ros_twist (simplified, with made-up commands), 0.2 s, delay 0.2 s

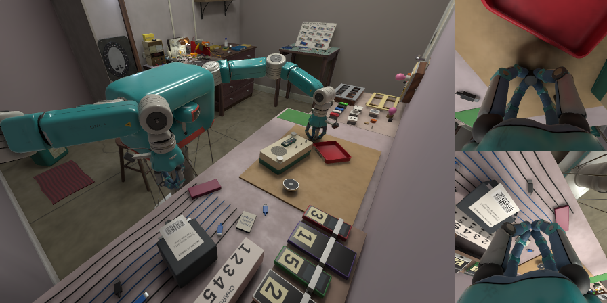R 369 -319 178, 0 1 -100, 3 100 1, 5, tips 0 -9 124, 9 0 124, 0 9 123, -9 0 123. L 585 375 19, 1 0 -100, 39 -92 1, 12, tips 0 14 121, 15 0 121, 0 -11 121, -11 0 121. Base. Camera 734 -572 598, -46 65 -60, 83 56 -2

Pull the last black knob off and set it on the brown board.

right_twist: {linear: {x: 0.000, y: 0.003, z: -0.001}, angular: {x: 0.00, y: 0.00, z: 0.00}}
right_gripper: {position: 0.004}
right_thumb: {thumb_x: 0.000, thumb_y: 0.000, thumb_z: 0.000}
right_index: {index_x: 0.000, index_y: 0.000, index_z: 0.000}
right_middle: {middle_x: 0.000, middle_y: 0.000, middle_z: 0.000}
right_ring: {ring_x: 0.000, ring_y: 0.000, ring_z: 0.000}
left_twist: {linear: {x: 0.000, y: -0.001, z: 0.007}, angular: {x: 0.00, y: 0.00, z: 0.00}}
left_gripper: {position: 0.013}
left_thumb: {thumb_x: -0.003, thumb_y: 0.091, thumb_z: 0.053}
left_index: {index_x: 0.126, index_y: -0.010, index_z: 0.091}
left_middle: {middle_x: -0.015, middle_y: -0.089, middle_z: 0.051}
left_ring: {ring_x: -0.084, ring_y: -0.010, ring_z: 0.049}
cmd_vel: {linear: {x: 0.000, y: 0.000}, angular: {z: 0.00}}
